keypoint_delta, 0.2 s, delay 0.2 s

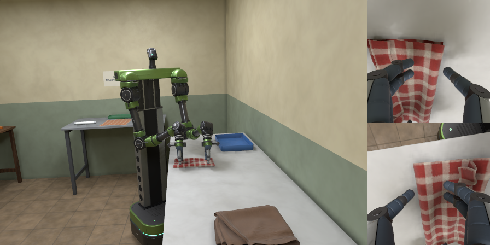R -54 661 1802, 0 100 0, 2 0 100, 53, tips 0 -36 145, 12 35 147, -12 35 147. L 142 660 1795, 0 100 0, -1 0 -100, 54, tips 0 36 146, 12 -35 147, -12 -35 147. Base. Camera 709, -1 21 98, 100 4 0

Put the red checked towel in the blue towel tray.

R500520510501501505502501496t500502500i500498500m500498500 L499520508500501508501501494t500495499i500505499m500505499 B500500500
